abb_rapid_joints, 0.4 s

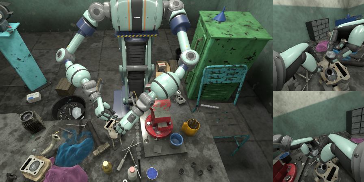R joints 28 46 -43 104 35 -28 71, 599 -141 171, 24 73 -64, 97 -16 19, 0, tips 15 36 124, 17 51 126, 6 43 68, -10 38 60. L joints 70 11 -93 65 66 -21 39, 642 -125 127, -3 -46 -89, -85 48 -22, 8, tips 15 -30 125, 15 -63 125, 7 -44 74, -10 -40 66. Torso joints 444. Camera 1064 -51 915, -65 3 -76, 5 100 0
T_ROB_R: MoveAbsJ [27.8,45.7,-43.0,104.4,35.4,-27.5,71.2], vmax, fine, tool0;
T_ROB_R: g_MoveTo 0.0;
T_ROB_R: Set_thumb [14.9,36.2,124.2];
T_ROB_R: Set_index [17.1,51.4,125.7];
T_ROB_R: Set_middle [6.1,43.4,68.1];
T_ROB_R: Set_ring [-10.0,38.1,59.6];
T_ROB_L: MoveAbsJ [69.6,11.0,-92.5,65.3,66.1,-21.1,38.6], vmax, fine, tool0;
T_ROB_L: g_MoveTo 7.7;
T_ROB_L: Set_thumb [15.2,-30.3,124.8];
T_ROB_L: Set_index [15.4,-62.6,125.4];
T_ROB_L: Set_middle [6.5,-43.5,74.1];
T_ROB_L: Set_ring [-10.1,-40.4,65.9];
Set_torso [443.6];

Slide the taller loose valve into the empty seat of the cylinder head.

T_ROB_R: MoveAbsJ [28.2,46.1,-44.5,102.8,39.2,-26.2,70.9], vmax, fine, tool0;
T_ROB_R: Set_thumb [15.9,42.3,122.4];
T_ROB_R: Set_index [17.9,47.1,124.2];
T_ROB_R: Set_middle [6.1,43.4,68.8];
T_ROB_R: Set_ring [-10.1,38.2,60.0];
T_ROB_L: MoveAbsJ [67.2,10.4,-91.9,64.3,63.2,-20.1,39.3], vmax, fine, tool0;
T_ROB_L: g_MoveTo 8.1;
T_ROB_L: Set_thumb [15.2,-30.1,124.8];
T_ROB_L: Set_index [14.7,-63.6,126.2];
T_ROB_L: Set_middle [6.5,-43.5,73.3];
T_ROB_L: Set_ring [-10.1,-39.9,65.6];
